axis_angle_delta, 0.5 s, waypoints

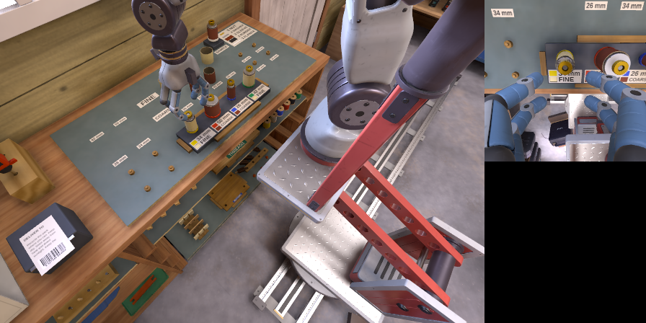R 631 213 978, -1 0 -100, 0 -100 0, 53, tips 19 -35 147, 18 34 147, -18 34 147, -18 -34 147. Base. Camera 237 460 1444, 31 -38 -87, -77 -64 1

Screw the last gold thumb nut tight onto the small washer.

position: 0.0 0.0 6.2; rotation: -0.48 0.88 -0.07 0.2; gripper: 6.0; thumb: 0.0 -0.3 0.0; index: 0.0 0.4 0.0; middle: 0.0 0.3 0.0; ring: 0.0 -0.3 0.0
base: 0.0 0.0 0.0
